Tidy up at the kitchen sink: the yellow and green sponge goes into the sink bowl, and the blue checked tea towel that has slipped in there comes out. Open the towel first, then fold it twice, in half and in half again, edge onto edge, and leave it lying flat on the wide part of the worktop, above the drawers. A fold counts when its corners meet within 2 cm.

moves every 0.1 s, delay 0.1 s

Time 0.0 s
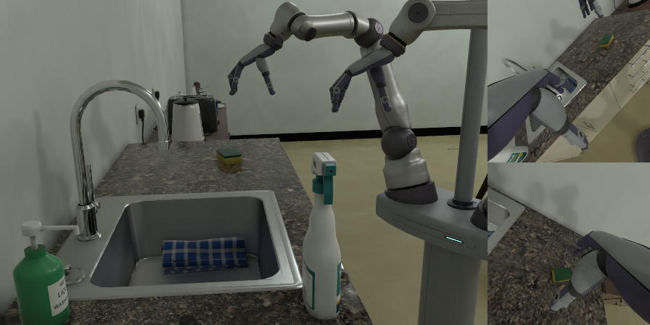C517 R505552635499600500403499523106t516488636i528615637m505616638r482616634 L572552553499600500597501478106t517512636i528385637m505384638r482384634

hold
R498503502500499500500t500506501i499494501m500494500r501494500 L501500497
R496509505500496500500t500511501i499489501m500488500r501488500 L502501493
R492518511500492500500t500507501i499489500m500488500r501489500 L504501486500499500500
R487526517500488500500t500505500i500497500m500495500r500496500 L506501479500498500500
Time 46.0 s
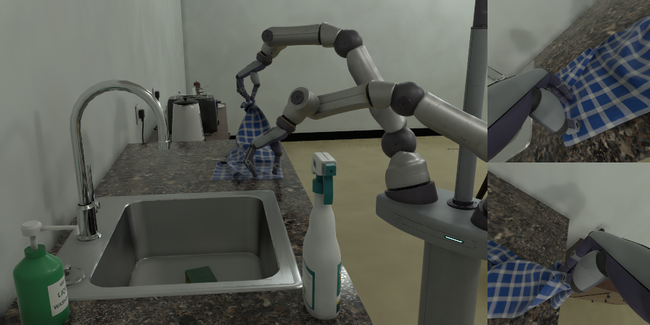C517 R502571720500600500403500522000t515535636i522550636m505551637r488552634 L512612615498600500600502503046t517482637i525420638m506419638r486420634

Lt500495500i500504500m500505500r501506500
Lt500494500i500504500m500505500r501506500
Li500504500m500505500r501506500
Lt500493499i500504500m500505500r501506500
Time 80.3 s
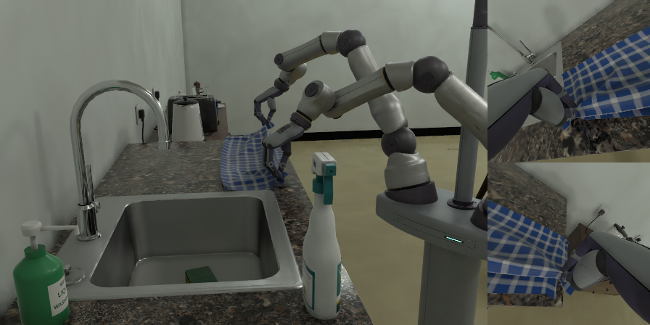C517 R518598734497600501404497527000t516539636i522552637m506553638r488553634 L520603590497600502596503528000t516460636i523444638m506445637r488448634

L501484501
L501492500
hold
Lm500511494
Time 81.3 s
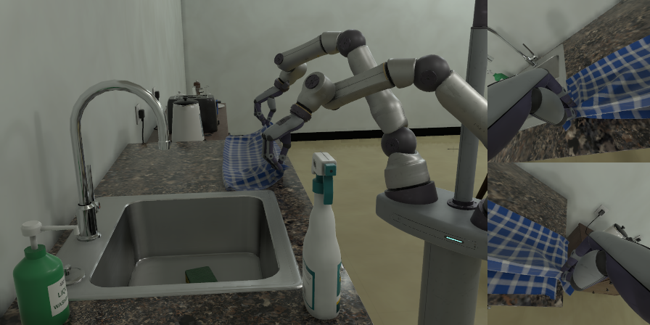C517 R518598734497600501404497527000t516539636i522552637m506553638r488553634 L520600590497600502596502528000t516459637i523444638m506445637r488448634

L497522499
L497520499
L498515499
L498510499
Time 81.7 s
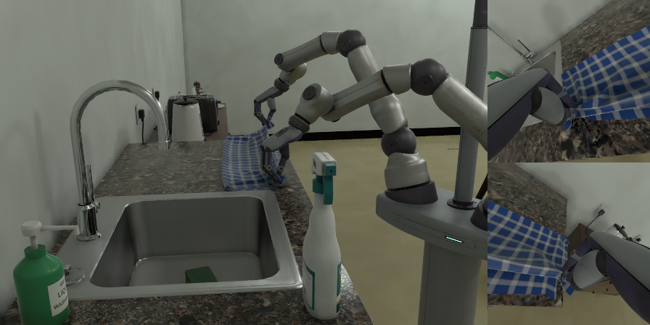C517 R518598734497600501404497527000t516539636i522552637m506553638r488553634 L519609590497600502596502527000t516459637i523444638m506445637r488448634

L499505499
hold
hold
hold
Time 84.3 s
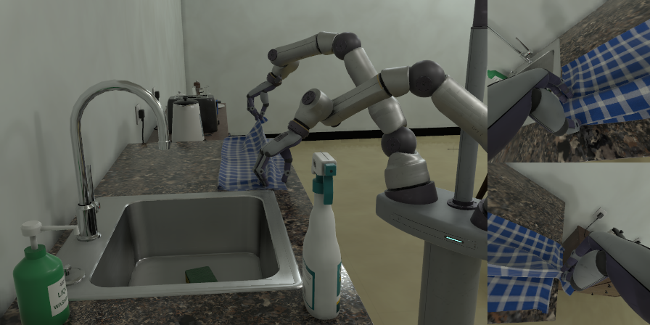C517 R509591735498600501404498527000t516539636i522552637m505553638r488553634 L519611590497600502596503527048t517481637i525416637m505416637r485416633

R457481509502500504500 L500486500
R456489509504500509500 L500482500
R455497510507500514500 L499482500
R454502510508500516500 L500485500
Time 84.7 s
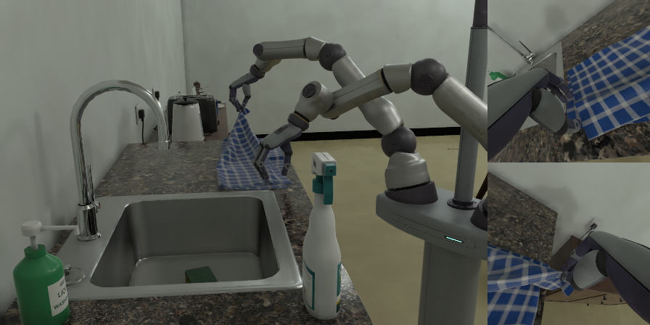C517 R490584740490599505404489527000t516539636i522552637m505553638r488553634 L519605590497600502596503527048t517481637i525416637m505416637r485416633

R454506510509500517500 L500491500
R455510505508500516500 L500496500
R457516500506500514500
R458522493503500511500
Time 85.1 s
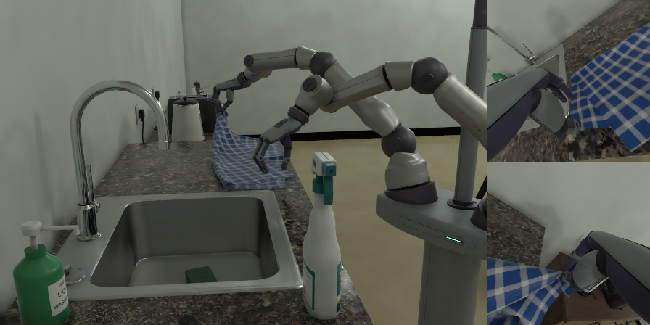C517 R468588743467593517410463524000t516539636i522552637m505553637r488553634 L518601590497600502596503527048t517481637i525416637m506416637r485416633

R459527487501500509500
R461530483501499508500
R464529483500499507500
R469526484499500505500
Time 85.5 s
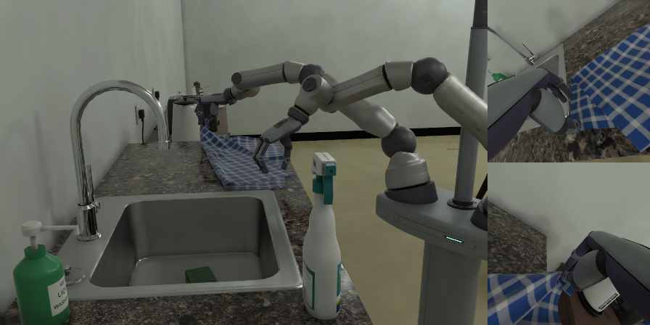C517 R452598738457589518414454522000t516539636i522552637m506553637r488553634 L518601590497600502596503528048t517481637i525416637m506416637r485416633

R474522486
R481517489499500501500
R487512492
R494506496
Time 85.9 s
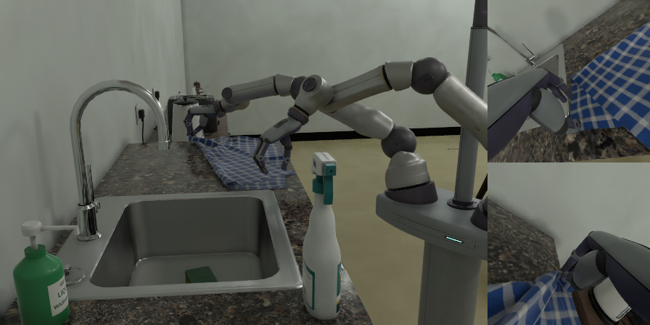C517 R442607732455588516415452523000t516539636i522552637m506553637r488553634 L518601590497600502596503527048t517481637i525416637m505416637r485416633

hold
hold
hold
hold
L502502508
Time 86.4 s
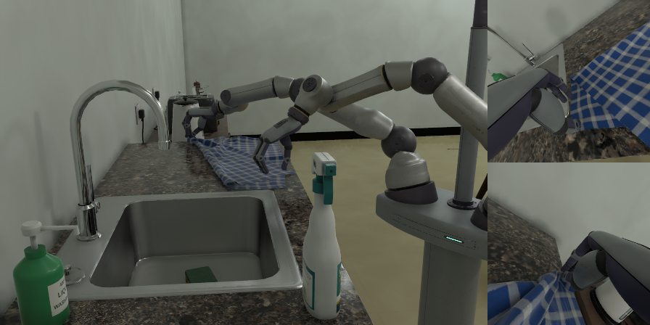C517 R441608732454588516416452523000t516539636i522552637m505553637r488553634 L518601590497600502596503527048t517481637i525416637m505416637r485416633

L505504518
R499500500 L508507529500499500500
L510509536
L511510541500499500500
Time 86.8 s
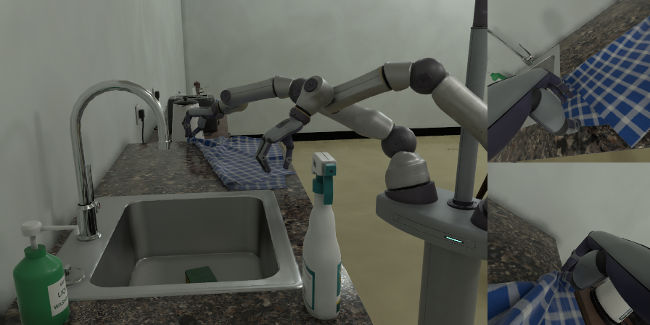C517 R441608732454587516416452523000t516539636i522552637m506553637r488553634 L521604599497600502596503528048t517481637i525416637m506416637r485416633

L511510539
L508510532
L506511524
L503512513
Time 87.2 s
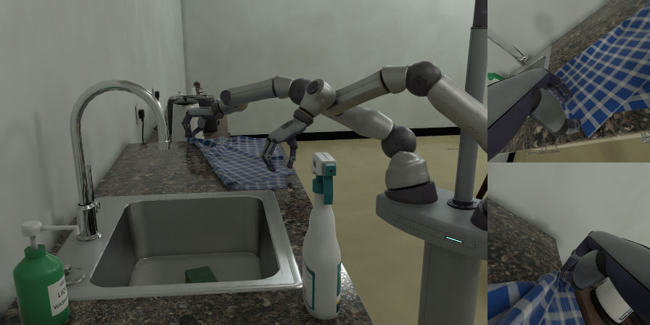C517 R441608732454588516416452523000t516539636i522552637m505553637r488553634 L525608614497600502596503529048t517481637i525416637m506416637r485416633

L502513505
L500510500
L500507500
hold
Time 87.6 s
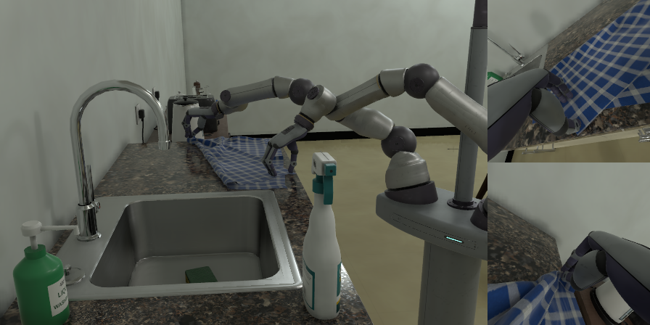C517 R441608732454587516416452523000t516539636i522552637m505553637r488553634 L526613616497600502596503529048t517481636i525416637m506417637r485416633

hold
Li500500501m500500501
hold
Lt500498500i500501500m500502500r500502500
Lt500496500i499505500m500505500r500505500
Li499506500
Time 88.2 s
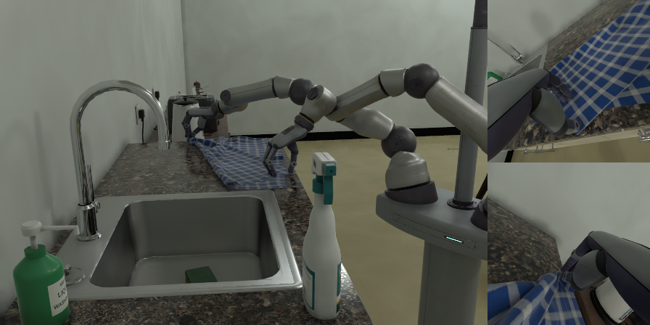C517 R441608732454587516416452523000t516539636i522552637m505553637r488553634 L526613617497600502596503529047t517480636i525417638m505417638r485417633

L500503499t500496500m500505500r500504500
Lt500496500i499505500m500505500r500504500
Li499506500m500505500r500504500
Lt500497500i499506500m500505500r500504500
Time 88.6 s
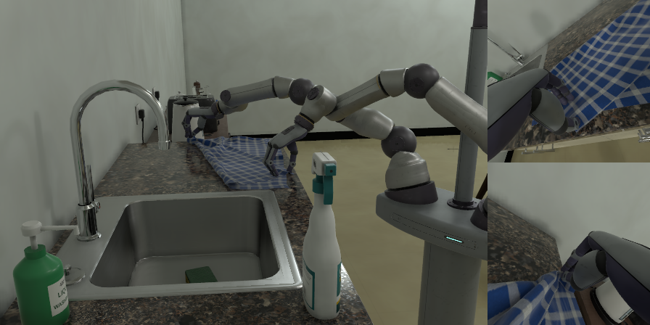C517 R441608732454587516416452523000t516539636i522552637m505553637r488553634 L526612616497600502596503529035t517476636i525425638m505424638r486424633

Lt500496500i499506500m500504500r500504500
Li499506499m500504500r500504500
Lt500496500i499506499m500504500r500504500
Lt500496500i500505500m500504500r500504500
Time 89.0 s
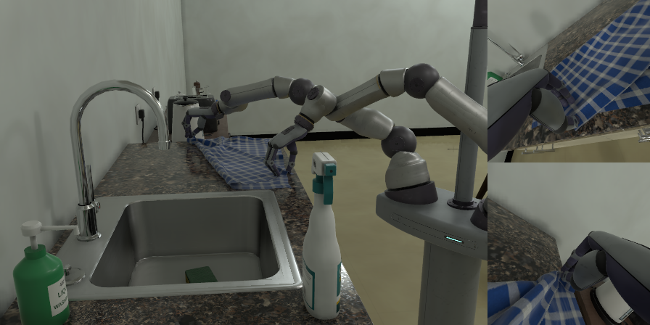C517 R441608732454587516416452523000t516539636i522552637m505553637r488553634 L526612616497600502596503529026t517473637i524433638m506429637r486429633

Lt500496500m500504500r500504500
Lt500496500i500504500m500504500r500504500
Lt500495500i500505500m500504500r500504500
Lt500495500i500505500m500504500r500504500
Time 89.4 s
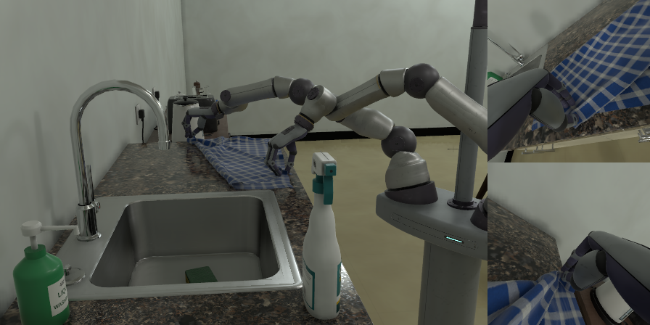C517 R441608732454587516416452523000t516539636i522552637m506553637r488553634 L526612616496600502596503529017t517469637i523438638m506433638r487434633

Lt500495500i500505500m500504500r500504500
Lt500495500i500505500m500504500r500504500
Lt500494500i500505500m500504500r500504500
Lt500494500i500505499m500505500r500504500
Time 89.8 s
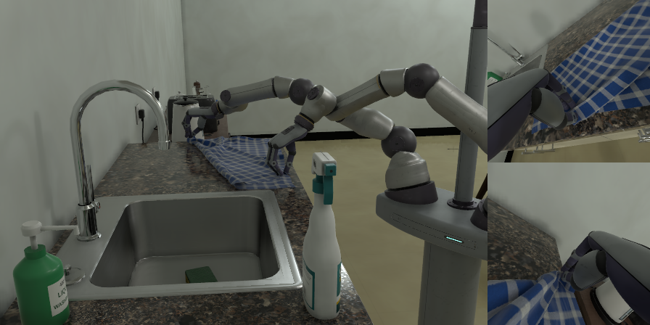C517 R441608732454587516416452523000t516539636i522552637m506553637r488553634 L526612616497600502596503529009t516466637i523443638m505437638r487439633

L500504500t500497500i500505499m500505500r500504500
Lt500498499m500505500r500504500
Lm500506500r500504500
Lt502481495i499508497m500504498r500505500
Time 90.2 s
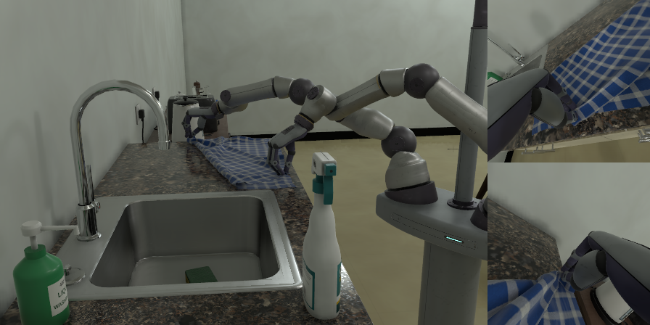C517 R441608732454587516416452523000t516539636i522552637m506553637r488553634 L525612616496600502596503529007t516466638i523446638m505440638r488443633

Lt503467488i499515493m500507495
Lt505457481i498521489m500510493
hold
R500500500 Lt506465483m500506497
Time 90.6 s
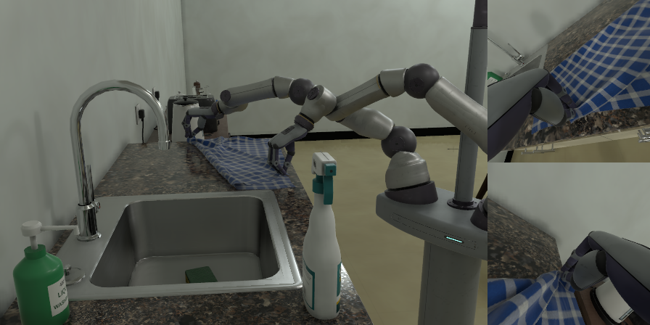C517 R441608732454587516416452523000t516539636i522552637m505553637r488553634 L526612617496600502596503529000t515457636i523445638m505445635r488447633

hold
Li498524488m500507497
Lt506465483
hold
Li498525488
L500504499m500507497
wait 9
L500501499
L500497499
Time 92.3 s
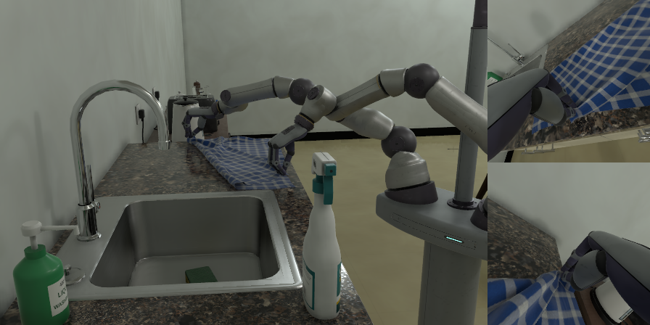C517 R441608732454587516416452523000t516539636i522552637m506553637r488553634 L526612617497600502596503529000t515457636i523444638m505446636r488447633

L500490500
L500483500t506465482
L500477500m500507496
L500474500
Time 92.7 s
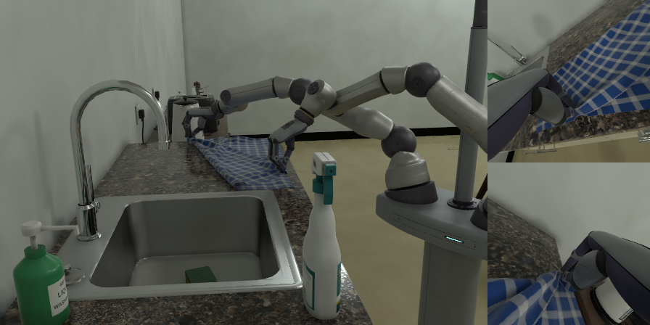C517 R441608732454588516416452523000t516539636i522552637m505553637r488553634 L526607616497600502596503529000t515457636i523445638m506446636r488447633

L500477500
L500484500
L500492500
hold
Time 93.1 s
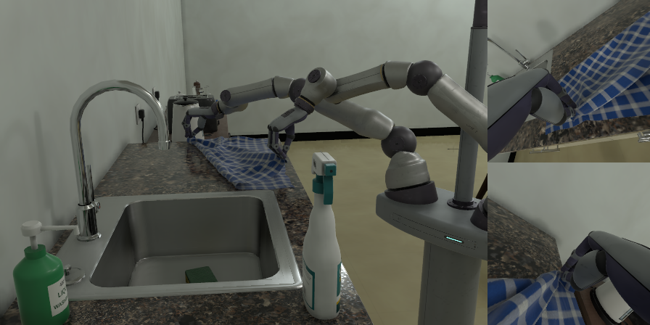C517 R441608732454587516416452523000t516539636i522552637m506553637r488553634 L526598616497600502596503529000t515457636i523445638m505447635r488447633

hold
hold
R506495500499500499500 L500496497499500501500
R513488500499500498500 L499491494499502503500
R523478500499500497500 L498484489499504505500
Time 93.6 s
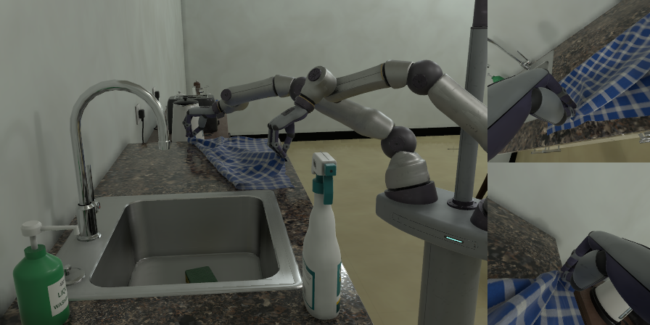C517 R443606732455588515415453523000t516539636i522552637m506553637r488553634 L526597616496600501596504528000t515457636i523445638m506447635r488447633

R531472500498500496500 L498478485499505506500
R537466500498500495500 L499474482499506507500
R539465500498500494500 L498473481498507507500
R540464500497500494500 L498473481498507507500
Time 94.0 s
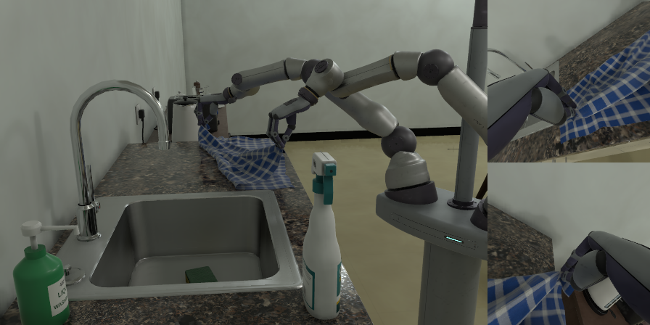C517 R457594731461591513412458524000t516539636i522552637m506553637r488553634 L524588609486599500597513520000t515457636i523445638m505447635r488447633

R540464501497500494500 L497474482498507507500
R539463500497500494500 L498473481498507508500
R538465500497500494500 L498473481498506508500
R539463500498500495500 L500471482499505507500
